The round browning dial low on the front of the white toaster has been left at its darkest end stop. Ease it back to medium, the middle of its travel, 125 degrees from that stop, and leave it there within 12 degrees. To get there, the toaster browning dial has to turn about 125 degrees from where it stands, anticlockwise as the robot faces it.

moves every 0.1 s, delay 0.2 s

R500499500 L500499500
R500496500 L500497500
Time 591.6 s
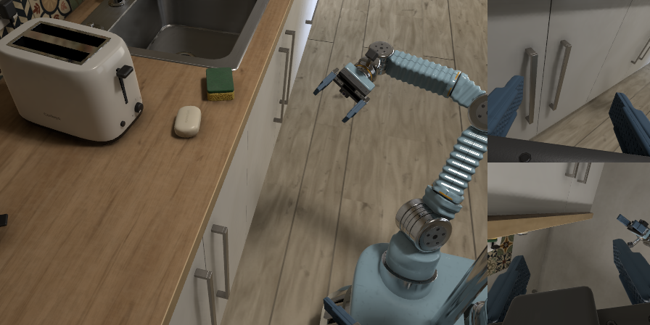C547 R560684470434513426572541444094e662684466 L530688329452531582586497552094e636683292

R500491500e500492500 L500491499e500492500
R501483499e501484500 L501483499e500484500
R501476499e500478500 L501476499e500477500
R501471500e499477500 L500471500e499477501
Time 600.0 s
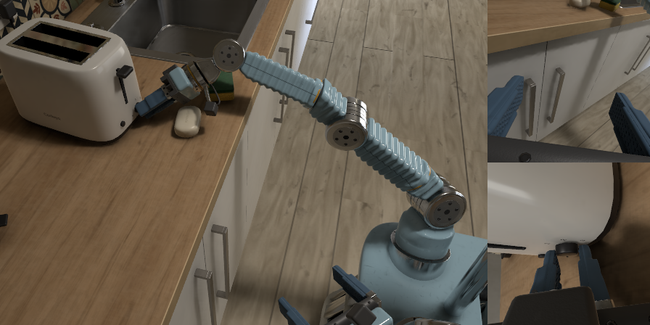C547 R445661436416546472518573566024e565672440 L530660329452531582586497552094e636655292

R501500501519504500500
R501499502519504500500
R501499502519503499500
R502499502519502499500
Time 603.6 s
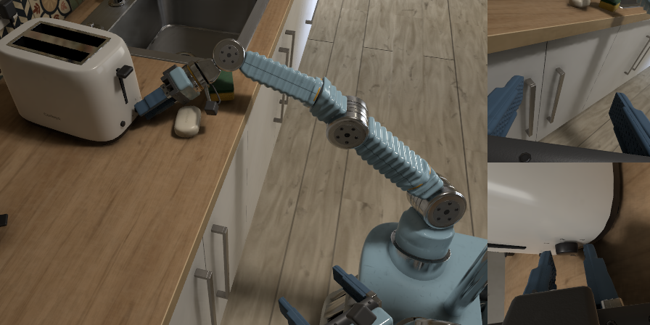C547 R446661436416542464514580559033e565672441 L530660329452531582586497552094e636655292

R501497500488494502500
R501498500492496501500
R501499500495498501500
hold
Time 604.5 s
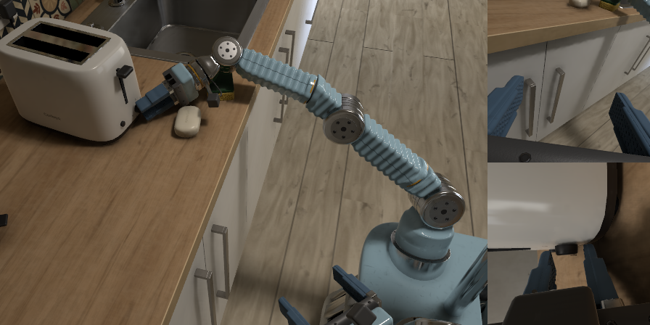C547 R446661436420530448507591541033e564675448 L530660329452531582586497552094e636655292

hold
hold
hold
R501499500502501499500
R501499500506502499494
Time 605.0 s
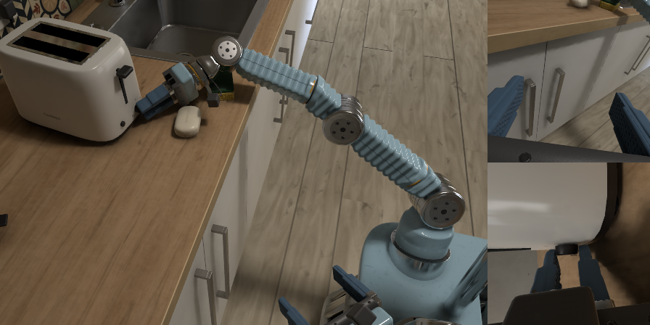C547 R446661436420530448508591541023e564675448 L530660329452531582586497552094e636655292

R501499500510504498500
R500500500514506498500
R500500500517507499500
R500500501518507499500
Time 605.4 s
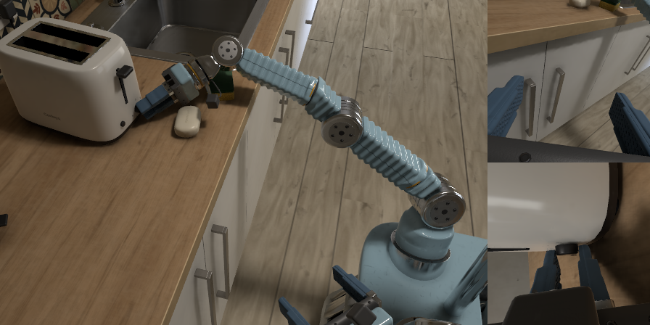C547 R446661436419537455512586549023e563676446 L530660329452531582586497552094e636655292

R500500501519506499500
R501500501519505499500
R501500501519505500500
R501499501518504500500
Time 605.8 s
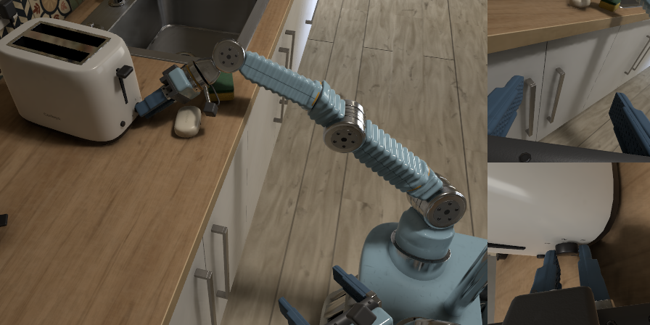C547 R445662436416548474519571568023e563673440 L530660329452531582586497552094e636655292

R501499501519503500500
R501499502519503499500
R501499502519502499500
R501498502519502499500
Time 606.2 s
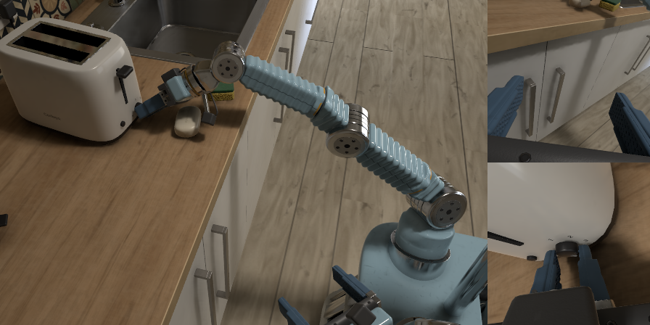C547 R445662437415552493525551582023e564671434 L529660329452531582586497552094e636655292

R501498502520501499500
R501498502520501499500
R501498502518500499500
R501498501514500499500
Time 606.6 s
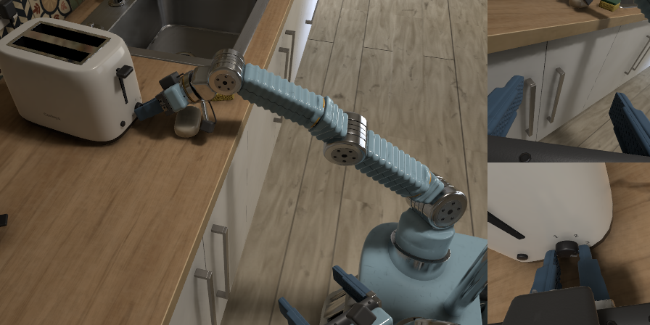C547 R445662437416554510528527592023e562673429 L530660329452531582586497552094e636655292

R501498501510500500500
R501498501506500500500
R501498500503499500500
hold
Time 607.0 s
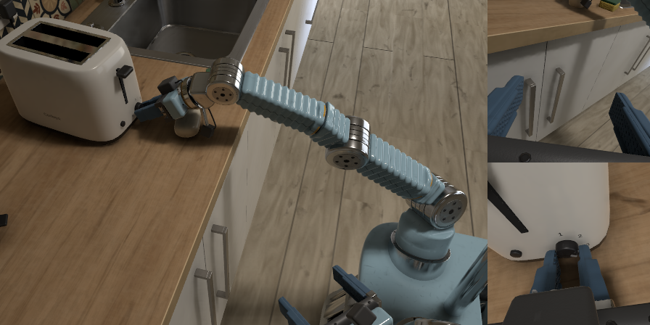C547 R445662438417552521530509595023e563672425 L530660329452531582586497552094e636655292

hold
R501498500500499500510
hold
hold
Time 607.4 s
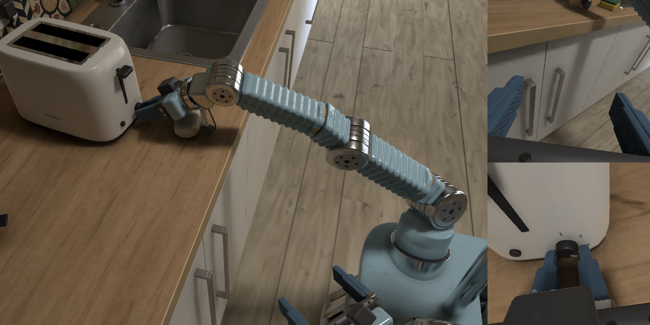C547 R445662438417552522529507595026e563672424 L530660329452531582586497552094e636655292

R501498501500500501500
R502497500
R508494499
R515490497500500500506
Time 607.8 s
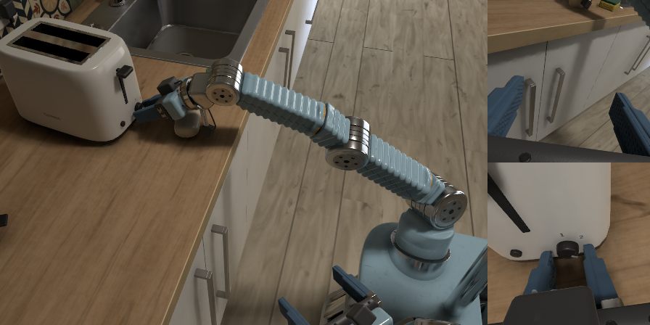C547 R445662438417552521529507595033e563672424 L530660329452531582586497552094e636655292

R526482494500500499500
R533478492499501497529
R541474491498502495500
R546474490497502493540
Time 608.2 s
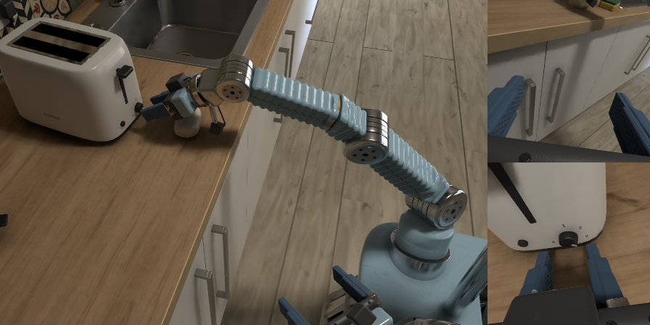C547 R452658436417552521529507595046e571664421 L530660329452531582586497552094e636655292

R548475489497503491527
R545479490497503490500
R537484492497503491500
R527489494498502494500
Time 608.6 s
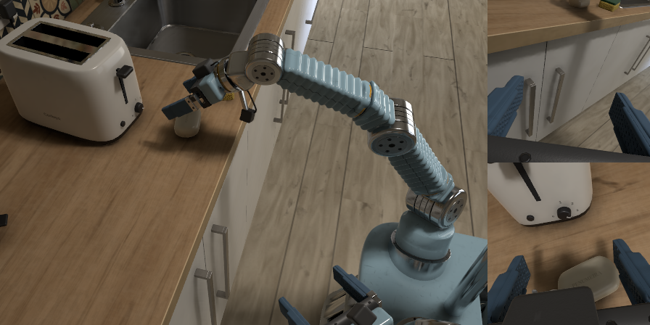C547 R469648432424561522533507594094e581656419 L530660329452531582586497552094e636655292

R514494497499501496500
hold
hold
R502499501
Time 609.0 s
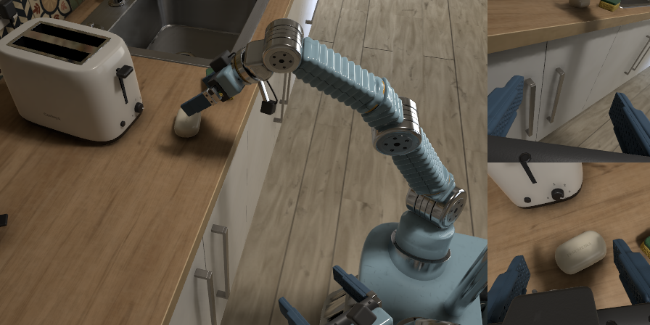C547 R478644429429567522535507593094e583654419 L530660329452531582586497552094e636655292

hold
hold
hold
hold
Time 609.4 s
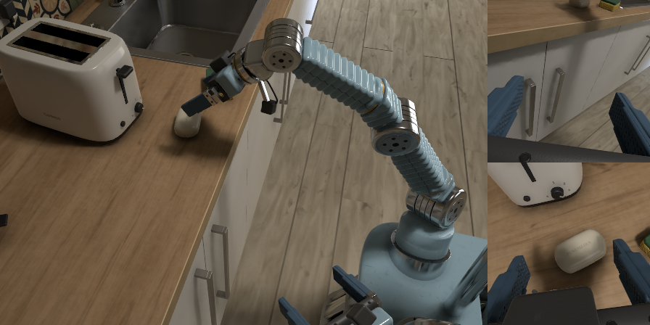C547 R479645429429567522535507593094e583655419 L530660329452531582586497552094e636655292

hold
hold
hold
hold
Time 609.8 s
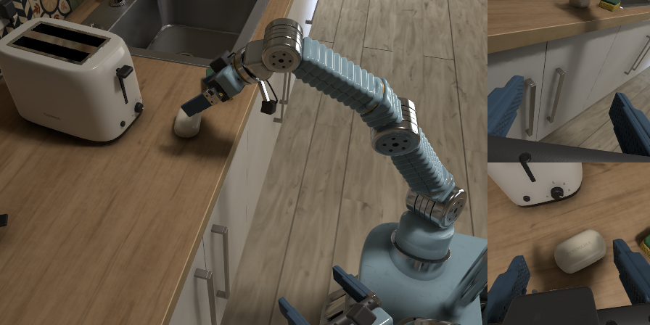C547 R479645429429567522535507593094e583655419 L530660329452531582586497552094e636655292

hold
hold
hold
hold
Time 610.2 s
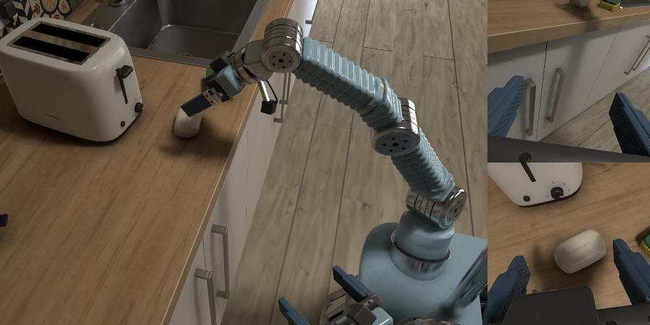C547 R479645429429567522535507593094e583655419 L530660329452531582586497552094e636655292

done
